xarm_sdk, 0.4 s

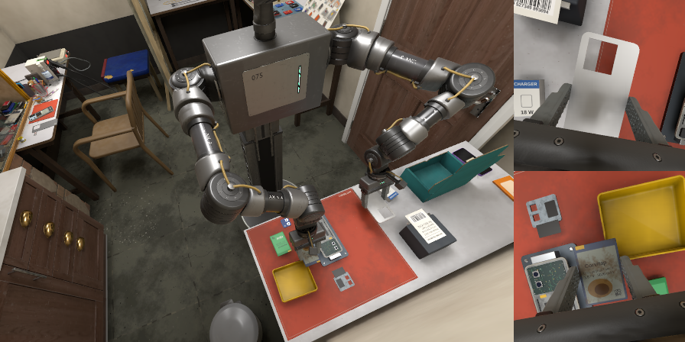R 546 -65 71, 32 -1 -95, -2 -100 0, 57. L 470 245 104, 32 0 -95, 1 -100 0, 75. Base. Camera 744 -252 940, -57 13 -81, 35 93 -9
right.set_servo_cartesian([546.0, -65.2, 71.2, 179.9, -18.8, -1.1])
right.set_gripper_position(440)
left.set_servo_cartesian([470.1, 245.4, 104.0, -180.0, -18.5, 0.6])
left.set_gripper_position(581)
base.move(0.0, 0.0, 0.0)

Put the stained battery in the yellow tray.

right.set_servo_cartesian([595.1, -136.0, 69.1, 179.9, -19.2, -2.8])
right.set_gripper_position(358)
left.set_servo_cartesian([469.9, 245.8, 104.1, -180.0, -18.5, 0.6])
left.set_gripper_position(495)
